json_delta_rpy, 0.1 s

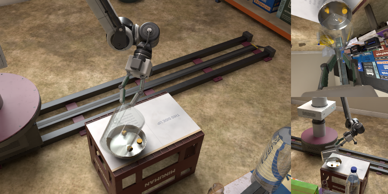R 461 -499 508, -64 -54 -55, 65 -76 0, 23. Camera 149 -1129 1211, 37 61 -70, 87 -50 2

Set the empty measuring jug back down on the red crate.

{"arm": {"position": {"x": 5.0, "y": 2.3, "z": 6.3}, "rotation": {"roll": 3.0, "pitch": -4.3, "yaw": -2.3}, "grip": 0.01}}
